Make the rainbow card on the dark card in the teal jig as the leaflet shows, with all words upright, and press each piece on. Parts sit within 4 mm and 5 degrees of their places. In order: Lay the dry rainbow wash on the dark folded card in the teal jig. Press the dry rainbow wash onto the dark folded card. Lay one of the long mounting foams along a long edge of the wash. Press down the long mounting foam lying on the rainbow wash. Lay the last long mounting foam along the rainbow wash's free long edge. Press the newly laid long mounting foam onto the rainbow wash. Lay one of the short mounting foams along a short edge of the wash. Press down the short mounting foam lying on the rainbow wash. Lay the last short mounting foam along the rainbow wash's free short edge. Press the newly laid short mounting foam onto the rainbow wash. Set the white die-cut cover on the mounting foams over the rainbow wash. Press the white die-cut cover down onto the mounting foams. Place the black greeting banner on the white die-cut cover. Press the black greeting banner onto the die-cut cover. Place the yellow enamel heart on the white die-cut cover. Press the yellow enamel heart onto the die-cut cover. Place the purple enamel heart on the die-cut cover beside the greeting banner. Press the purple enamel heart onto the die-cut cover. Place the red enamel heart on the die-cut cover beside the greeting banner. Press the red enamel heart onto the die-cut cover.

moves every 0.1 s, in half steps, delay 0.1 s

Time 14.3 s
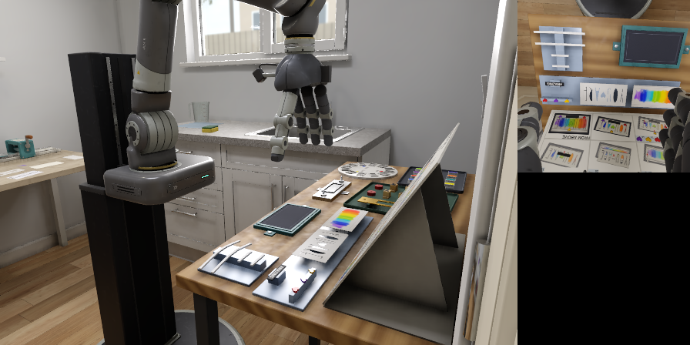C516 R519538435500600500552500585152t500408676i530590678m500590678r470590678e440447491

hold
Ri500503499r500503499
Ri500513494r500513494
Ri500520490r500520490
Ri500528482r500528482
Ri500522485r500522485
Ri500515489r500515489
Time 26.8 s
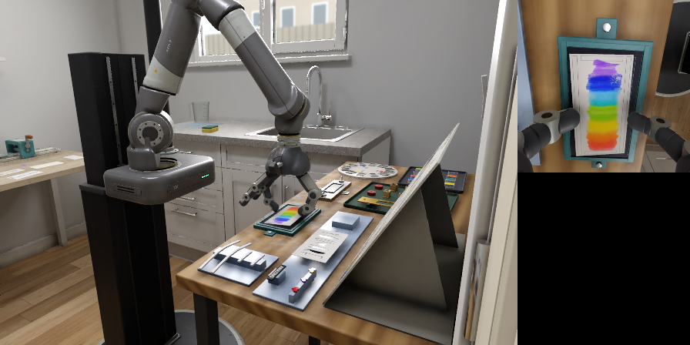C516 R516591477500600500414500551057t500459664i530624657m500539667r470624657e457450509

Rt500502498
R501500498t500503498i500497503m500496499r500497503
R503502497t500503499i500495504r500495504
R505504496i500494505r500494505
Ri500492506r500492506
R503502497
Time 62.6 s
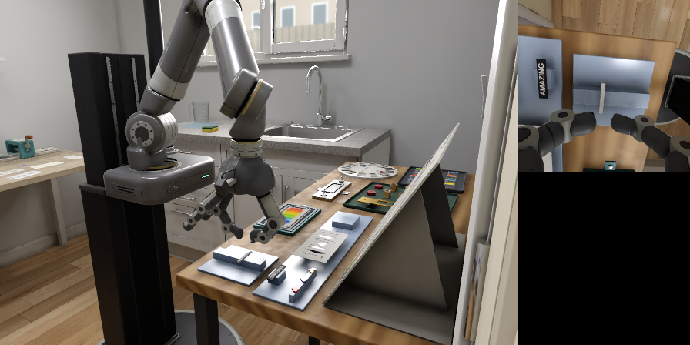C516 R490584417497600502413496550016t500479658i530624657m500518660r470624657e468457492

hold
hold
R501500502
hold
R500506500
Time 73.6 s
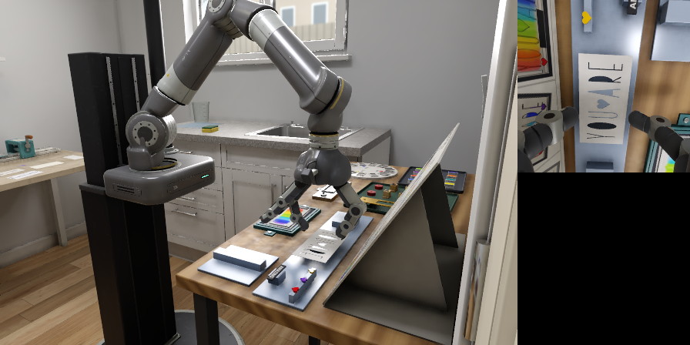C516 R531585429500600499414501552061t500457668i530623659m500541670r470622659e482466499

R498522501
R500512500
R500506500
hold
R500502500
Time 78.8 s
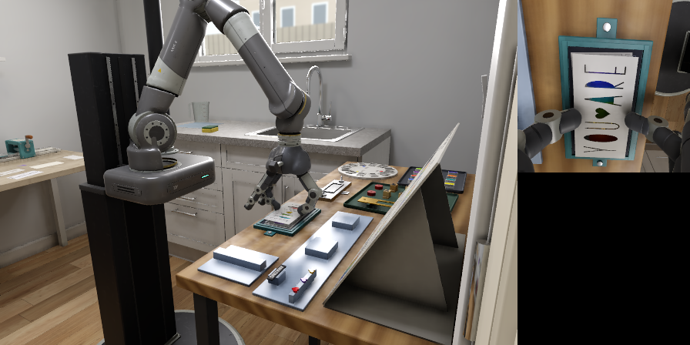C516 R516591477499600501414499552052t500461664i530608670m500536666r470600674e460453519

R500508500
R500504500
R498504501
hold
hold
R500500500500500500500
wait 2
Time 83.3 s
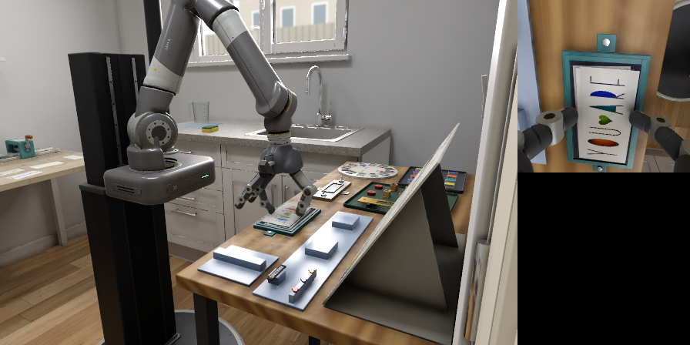C516 R514590474508600495415509551063t500456668i530625656m500542671r470625657e454450519

hold
hold
hold
hold
R501500504
R503500512
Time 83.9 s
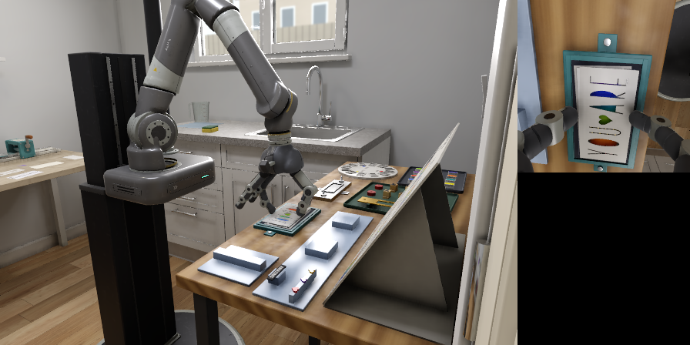C516 R514590474508600495415509551063t500456668i530625656m500542671r470625657e454450519

R507500517e503504516
R508500514e506506521
R509500510e507504517
R507500504
hold
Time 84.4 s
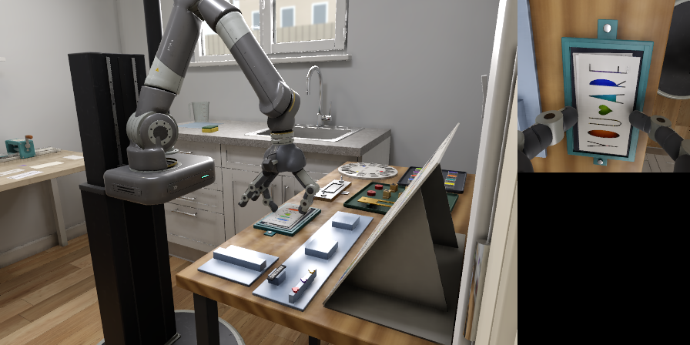C516 R516590477507600495415509552063t500456668i530625656m500542671r470625657e455451523

R503498497
R505498496
hold
hold
hold
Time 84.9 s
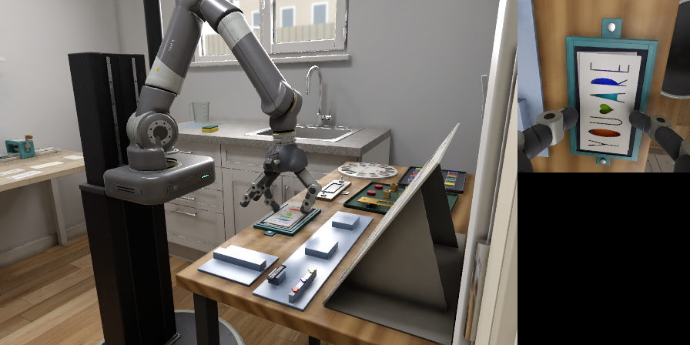C516 R517590477508600495415509551063t500456668i530625656m500542671r470625657e456451523

hold
R498498501
R496496501
R496494501
R498492501e499502511
R500492500504500505500e511508518
R502494499505500509500e522512512
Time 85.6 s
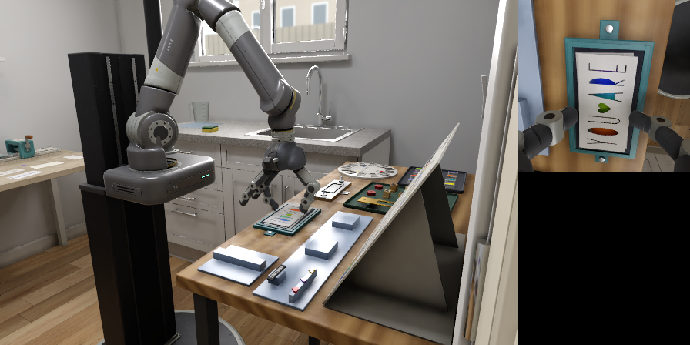C516 R516588477507600496415508552063t500456668i530625656m500542671r470625657e456451524

R501498496505500511500
R499500498505500509500
R500500500
hold
hold
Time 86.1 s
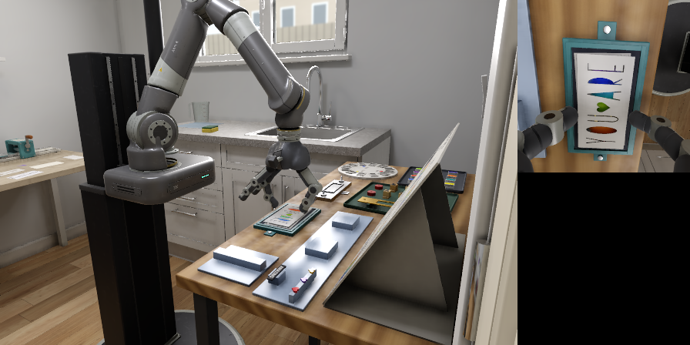C516 R516588477500600500414500552063t500456668i530625656m500542671r470625657e460453525

hold
Rt500505495m500491490
Rt500511492m500495497
Rt500506499i500498502m500496500r500497502
R499500498501500502500t500498500i500500501m500499495r500499500
R499502498t500498497r500501499
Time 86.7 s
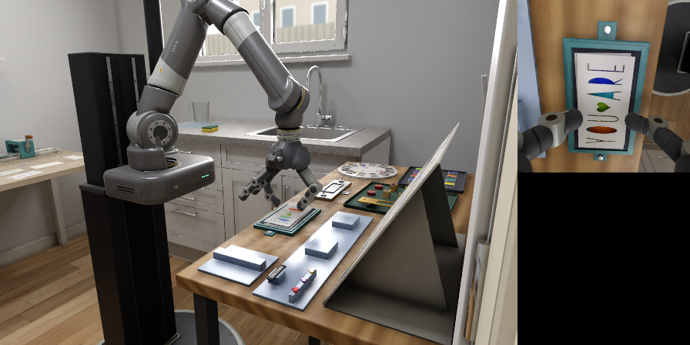C516 R516588477500600500414500552050t500464664i530624657m500536667r470623658e460453525

R500504500t500499495m500498494
R500510500t500501494m500497498
R500516500t500502497i500501499
R500520500t500503499
R498522501
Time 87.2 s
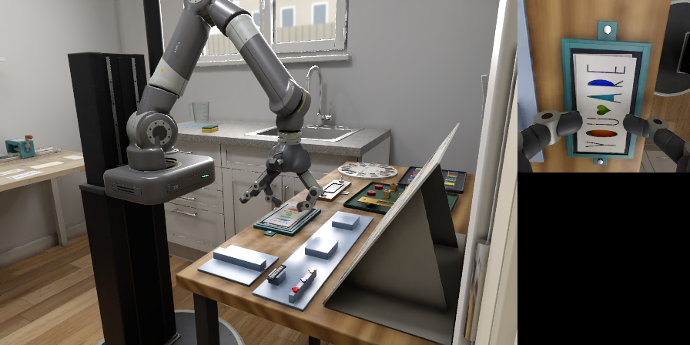C516 R516590476499600500414499552045t500464657i530623659m500532660r470625656e463455526

R500522500t500500502m500497499r500499501
R500520500t500502501i500498501m500493498r500494505
R500514500t500502500i500502498m500499500r500500501
R498514501t500501501i500504496m500502501
Ri500505496m500505503
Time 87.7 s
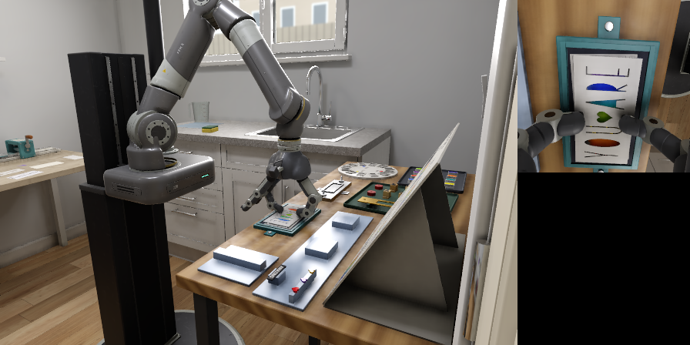C516 R516594476500600499414501552038t500467656i530620661m500527658r470622659e465456526

R497514503t500500502i500505496m500505503
Rt500500503
Rm500506504
R497512503t500498503m500508504
R497504503t500497504m500509505
R497496503m500510505
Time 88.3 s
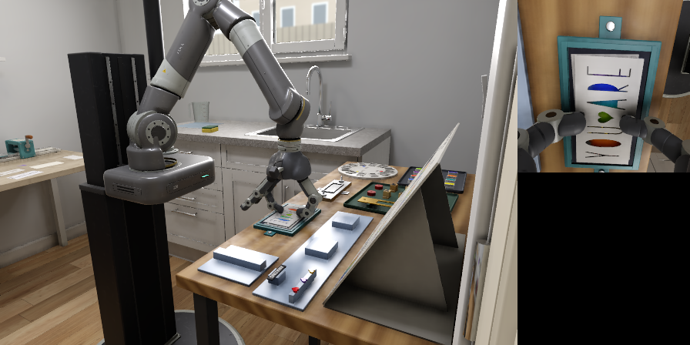C516 R516594476500600499414500552040t500467657i530623658m500530659r470624657e465456526

R496490501t500497503m500509504
R498486501
R500488500t500500499m500501500
Rm500496498
Rt500501498m500495497
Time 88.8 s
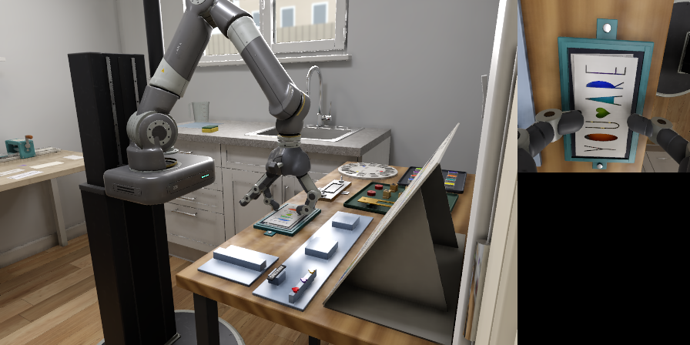C516 R516591477499600500414500552049t500465659i530623658m500537662r470624657e463455526

hold
R500498500t500501499m500496499
R500488500t500509500m500489500
R499476498m500488500
R498462494t500507500m500490500
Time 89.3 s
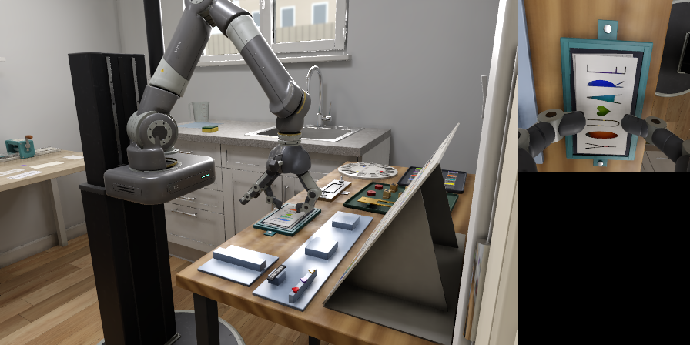C516 R516588476499600500414500552032t500471658i530623658m500526660r470624657e461454525

R497456484
R494468458t500502500
R491486432
R488496408t500503500
R485500392t500500499i500501499m500497499
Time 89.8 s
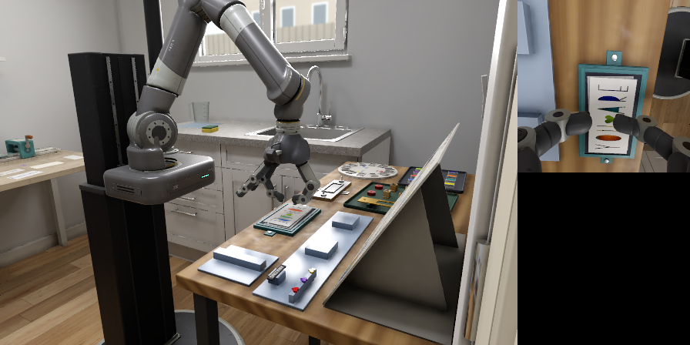C516 R514581462499600500414499552023t500475658i530623658m500521660r470624657e461453519

R483500384t500502498i500498501m500494498r500496504
R482500382499500498500t500501499i500501499m500498499r500501500
R483500384t500502500i500504496m500502501
R483500384i500503497
R485502384i500505496
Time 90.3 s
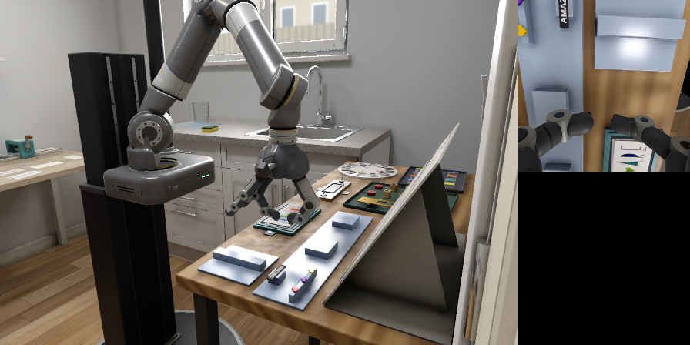C516 R509581429500600500414500551020t500477658i530621660m500519660r470623658e473459504

R484504386i500503497r500502498
R484506394i500503497
R486508410i500505496
R492508436
R495504462i500505496
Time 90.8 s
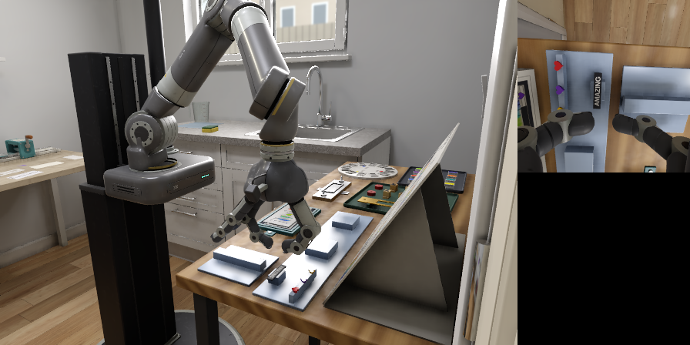C516 R505583403500600500414499551020t500477658i530622659m500520660r470623659e482468486

R497502484i500503497
hold
hold
hold
R500506500
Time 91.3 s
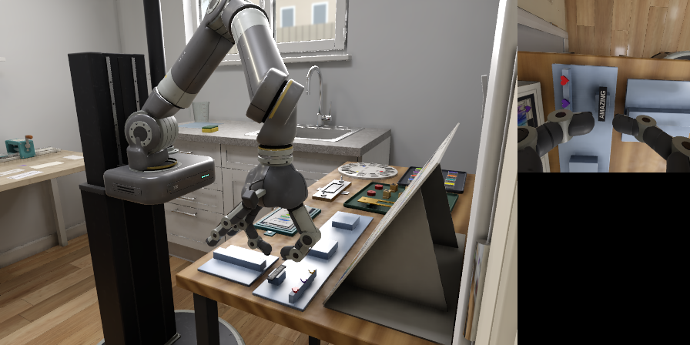C516 R505584401500600500414500552020t500477658i530625657m500520660r470623659e482468485

R500514500
R500524500
R499530498
R499526498
R500518500
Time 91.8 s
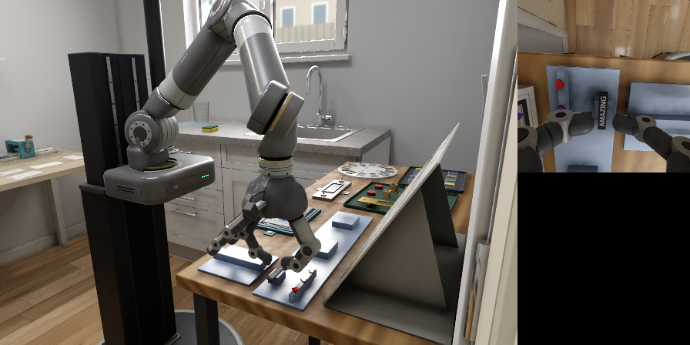C516 R505590400500600500414500552020t500477658i530625657m500520660r470623659e484471483

R498512501
R500506500
hold
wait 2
Rt500505500m500495500r500502498
hold
